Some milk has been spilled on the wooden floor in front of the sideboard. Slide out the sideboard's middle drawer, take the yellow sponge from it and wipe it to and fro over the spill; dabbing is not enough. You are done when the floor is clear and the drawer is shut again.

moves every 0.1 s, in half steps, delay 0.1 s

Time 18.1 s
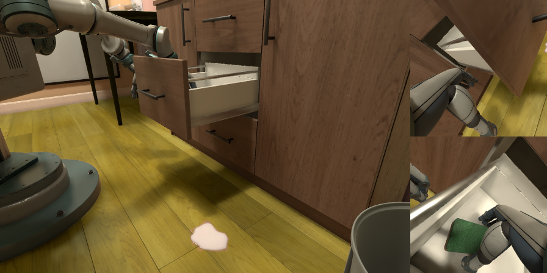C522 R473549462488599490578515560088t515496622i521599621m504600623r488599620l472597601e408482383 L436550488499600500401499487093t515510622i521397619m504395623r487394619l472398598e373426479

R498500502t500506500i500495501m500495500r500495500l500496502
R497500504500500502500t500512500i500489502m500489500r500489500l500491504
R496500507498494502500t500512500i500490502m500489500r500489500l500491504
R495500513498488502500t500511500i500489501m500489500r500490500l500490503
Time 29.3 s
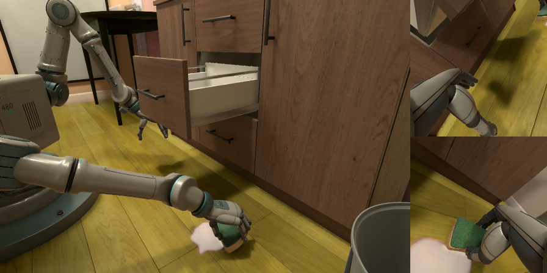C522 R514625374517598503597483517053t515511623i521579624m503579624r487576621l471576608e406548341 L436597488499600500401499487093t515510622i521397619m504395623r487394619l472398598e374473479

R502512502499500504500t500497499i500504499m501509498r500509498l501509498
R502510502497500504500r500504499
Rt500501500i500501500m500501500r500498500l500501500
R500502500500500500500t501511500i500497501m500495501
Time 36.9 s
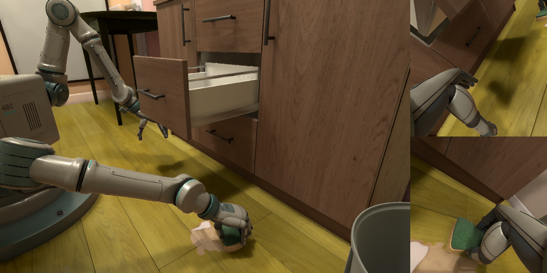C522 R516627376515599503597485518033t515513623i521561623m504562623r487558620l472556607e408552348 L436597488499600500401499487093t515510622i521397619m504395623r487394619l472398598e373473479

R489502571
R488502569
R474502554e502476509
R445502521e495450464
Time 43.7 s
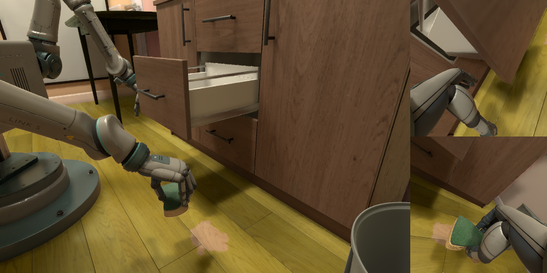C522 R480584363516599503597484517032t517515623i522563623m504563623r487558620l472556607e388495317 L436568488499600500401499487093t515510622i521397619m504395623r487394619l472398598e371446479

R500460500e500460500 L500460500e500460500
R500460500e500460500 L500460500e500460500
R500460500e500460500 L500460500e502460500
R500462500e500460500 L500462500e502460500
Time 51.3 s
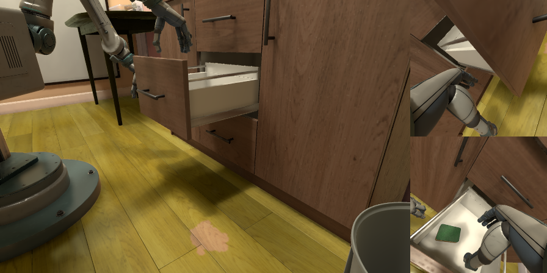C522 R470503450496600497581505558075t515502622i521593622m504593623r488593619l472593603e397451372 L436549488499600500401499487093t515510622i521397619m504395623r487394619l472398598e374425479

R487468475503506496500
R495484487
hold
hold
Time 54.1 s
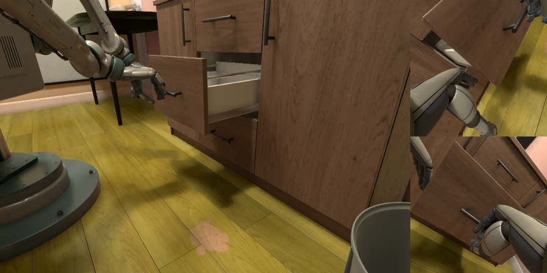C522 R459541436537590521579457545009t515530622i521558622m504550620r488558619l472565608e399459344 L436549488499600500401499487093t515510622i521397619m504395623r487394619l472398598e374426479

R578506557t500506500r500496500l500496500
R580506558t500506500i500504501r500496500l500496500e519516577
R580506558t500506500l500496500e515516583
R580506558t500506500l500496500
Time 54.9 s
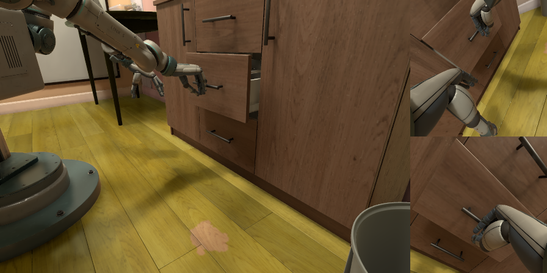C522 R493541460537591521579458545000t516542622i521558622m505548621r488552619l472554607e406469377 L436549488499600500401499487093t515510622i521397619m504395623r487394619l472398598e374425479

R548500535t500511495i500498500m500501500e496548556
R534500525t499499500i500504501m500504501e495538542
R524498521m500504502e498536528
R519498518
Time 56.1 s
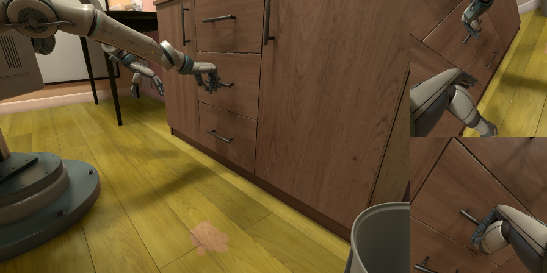C522 R504541468539589523578455544000t516535623i520544617m506534613r489544615l472557608e405482392 L436549487499600500401499487093t515510622i521397619m504395623r487394619l472398598e374426479

Ri502520506m497526512r499513505
Ri502523506m497531514r498516506
R497506495i502527507m497535515r498518507
R495506493487490505500i502529507m497538515r498520507
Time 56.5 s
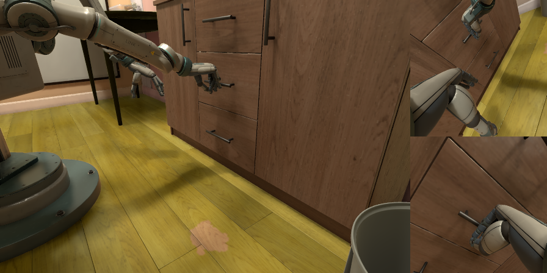C522 R504541468541588525579452538000t517534623i520544617m506534611r489544614l472557608e406483391 L436549488499600500401499487093t515510622i521397619m504395623r487394619l472398598e374426479

R493506492i502530507m497541516r498523507 L500504500
R492506490i502531506m498544516r497525507
R488506487491494504500i502530505m498546515r497525506e496474497
R489506485i502527504m499546513r497522505e495472497
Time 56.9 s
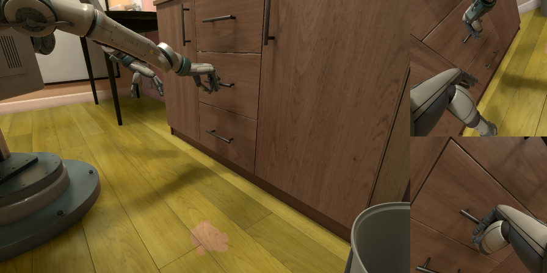C522 R502541467539589525579454539000t516537622i521554621m505544616r488555619l472557608e406481389 L436549488499600500401499487093t515510622i521397619m504395623r487394619l472398598e373425479

R487504483t499501500e496470497
R487502483t500501500i502516502m499537508r498512502e493468494 L502500500
R492498488i501507500r499505501e490472508
Rt500501500i500498500m499524503r501492499 L500500500
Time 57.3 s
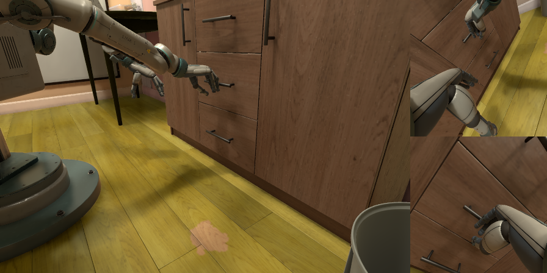C522 R499542465539589523578455543017t514538622i522574624m504566626r485573623l472557608e406477386 L436549488499600500401499487093t515510622i521397619m504395623r487394619l472398598e373426479

R501494496t500501500i499490499m499517502r502486498
R501494496500498502500i499485498m499513502r502485497
R501494496t500501500i499486498m499509501
R499496494i499490498m499505501
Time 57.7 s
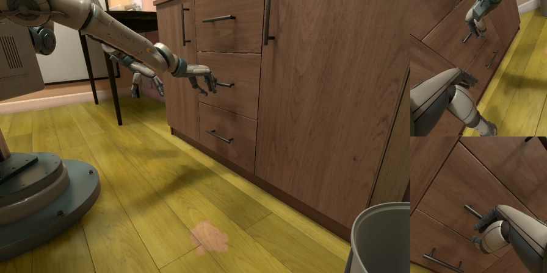C522 R499543465537590523578456544013t515539622i522563623m504571628r487559621l472557608e406476386 L436549488499600500401499487093t515510622i521397619m504395623r487394619l472398598e373426479

R499496496t500501500m499500500r500498499
Rm500496499
R493500492t500488500i500512502m500506497r500510500l500512500
R475502481t500476500i500520502m501513497r500523500l499522499
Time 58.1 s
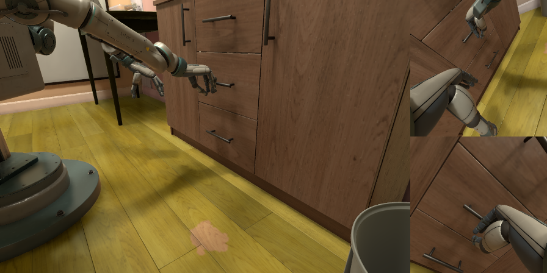C522 R498542464537590523578456544009t515539622i521556621m503571627r487556619l472558608e406475386 L436549488499600500401499487093t515510622i521397619m504395623r487394619l472398598e373426479

R458496469t500466500i500534501m501517497r500530501l500528497
R441490459t501466500i500533498m501523498r500534500l499528493
R431484451t501476499i500526496m500519498r500526500l500518494
R429476450t500485499l501510496
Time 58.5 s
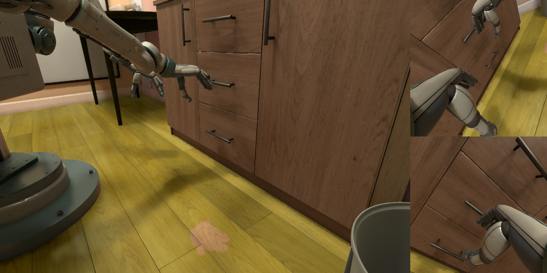C522 R488541456538590523578456544075t515503623i521593622m504594624r487592621l471590604e407471373 L436549488499600500401499487093t515510622i521397619m504395623r487394619l472398598e373426479

R438472456r500507499l501507496e479452443
R454478468e481462463
R470488477
R488496489
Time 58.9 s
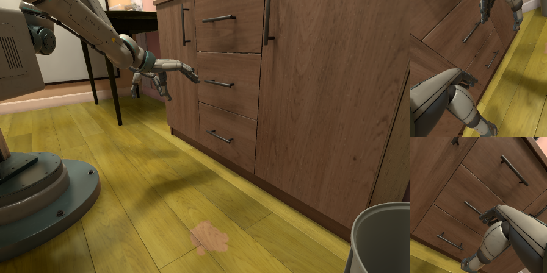C522 R476536448538590523578456544093t515493622i521602620m504602623r487603620l472599600e404462359 L436549488499600500401499487093t515510622i521397619m504395623r487394619l472398598e373426479

hold
R500500500
hold
hold
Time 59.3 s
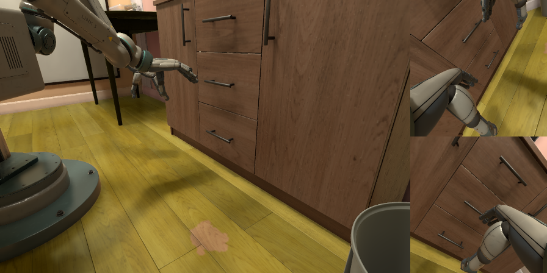C522 R475536447537590523578456544093t515492622i521602620m504602623r487603620l472600599e403461358 L436549488499600500401499487093t515510622i521397619m504395623r487394619l472398598e373426479

hold
hold
hold
hold
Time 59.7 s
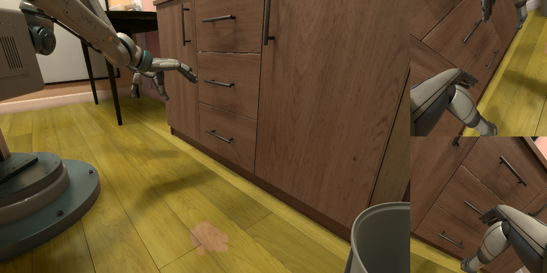C522 R475536447537590523578457544093t515492622i521602620m504602623r487603620l472600599e403461358 L436549488499600500401499487093t515510622i521397619m504395623r487394619l472398598e373426479

hold
hold
hold
hold
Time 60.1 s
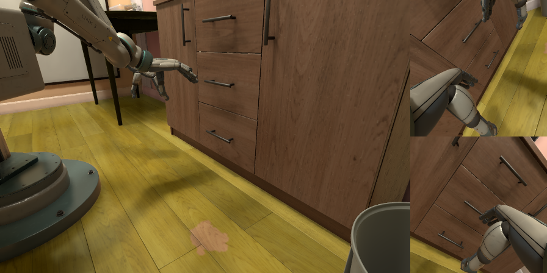C522 R475536447537590523578457544093t515492622i521602620m504602623r487603620l472600599e403461358 L436549488499600500401499487093t515510622i521397619m504395623r487394619l472398598e373426479

hold
hold
hold
hold
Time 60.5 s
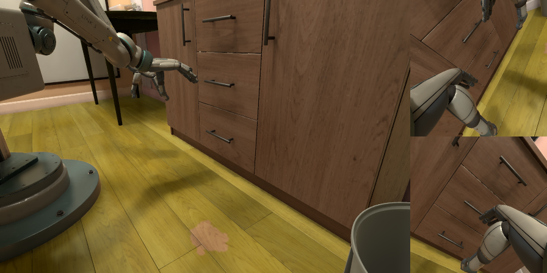C522 R475536447537590523578457544093t515492622i521602620m504602623r487603620l472600599e403461358 L436549488499600500401499487093t515510622i521397619m504395623r487394619l472398598e373426479

done
